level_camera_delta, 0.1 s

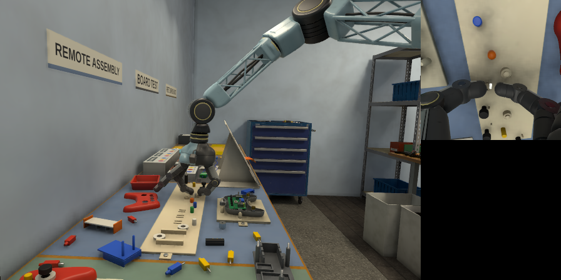R -42 285 896, -4 100 1, -98 -4 18, 11, tips 0 -19 158, 30 124 157, 0 16 160, -30 124 157. Camera 1103, 0 11 99, 100 -3 0

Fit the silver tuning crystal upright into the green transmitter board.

R500500500500500500493t500505500i500501500m500495500r500499501
